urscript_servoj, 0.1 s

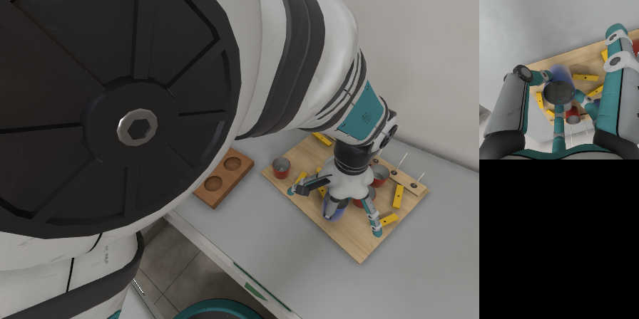R joints 2 31 106 0 42 -13, 580 -22 115, 0 0 -100, 98 19 0, 49, tips 0 -33 147, 100 -32 139, 20 27 147, -19 26 147, -100 -32 139. Torso joints 712. Base. Camera 269 -102 672, 36 49 -80, 69 -71 -12
servoj([0.0412, 0.5473, 1.8545, -0.0042, 0.7361, -0.2332])
rq_move(175)
set_thumb([0.000, -0.033, 0.147])
set_index([0.100, -0.032, 0.139])
set_middle([0.020, 0.027, 0.147])
set_ring([-0.019, 0.026, 0.147])
set_little([-0.100, -0.032, 0.139])
set_torso([0.712])
set_base([0.000, 0.000, 0.0000])

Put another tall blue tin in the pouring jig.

servoj([-0.0619, 0.5182, 1.8675, -0.0048, 0.7575, -0.1558])
rq_move(199)
set_thumb([0.000, -0.026, 0.145])
set_index([0.093, -0.031, 0.143])
set_middle([0.017, 0.022, 0.145])
set_ring([-0.017, 0.023, 0.145])
set_little([-0.093, -0.031, 0.143])
